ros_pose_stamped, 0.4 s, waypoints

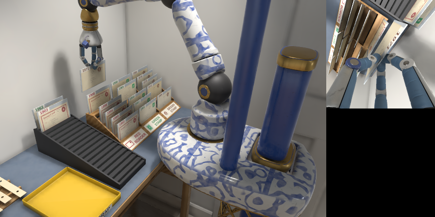R 579 19 319, 4 -1 -100, 100 0 4, 0, tips 0 -8 147, 6 5 146, -6 5 146. Base. Camera -192 815 704, 42 -77 -47, -87 -49 3
pose: {position: {x: 0.5786, y: 0.0192, z: 0.3189}, orientation: {x: 0.706, y: 0.708, z: 0.011, w: 0.019}}
gripper: {position: 0.0000}
thumb: {thumb_x: 0.0000, thumb_y: -0.0084, thumb_z: 0.1468}
index: {index_x: 0.0060, index_y: 0.0049, index_z: 0.1460}
middle: {middle_x: -0.0060, middle_y: 0.0049, middle_z: 0.1462}
base: {forward: 0.0000, left: 0.0000, turn_left: 0.000}

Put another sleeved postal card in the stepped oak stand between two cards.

pose: {position: {x: 0.5363, y: -0.1236, z: 0.3159}, orientation: {x: 0.706, y: 0.708, z: 0.001, w: 0.020}}
thumb: {thumb_x: 0.0000, thumb_y: 0.0013, thumb_z: 0.1419}
index: {index_x: -0.0036, index_y: -0.0019, index_z: 0.1395}
middle: {middle_x: 0.0044, middle_y: -0.0021, middle_z: 0.1397}
base: {forward: 0.0001, left: 0.0002, turn_left: 0.000}
